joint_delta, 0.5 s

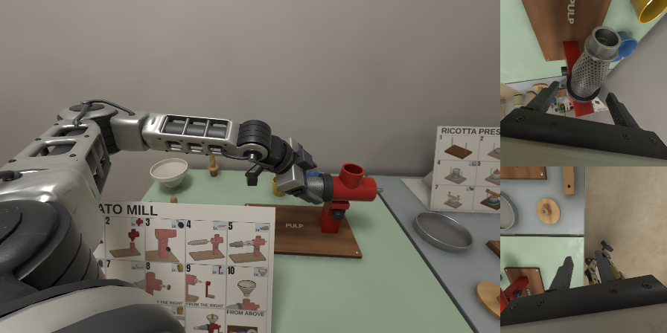R joints 118 49 -112 96 -72 88 -98, 459 -250 242, 0 0 -100, -62 -78 0, 41. L joints 86 68 -91 122 -120 43 4, 501 195 193, 65 -38 -66, 72 57 39, 88. Torso joints 467. Base. Head 41 34. Camera 107 58 499, 63 54 -56, 66 -75 0

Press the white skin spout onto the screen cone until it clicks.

L574438547371703677580467 B500500500
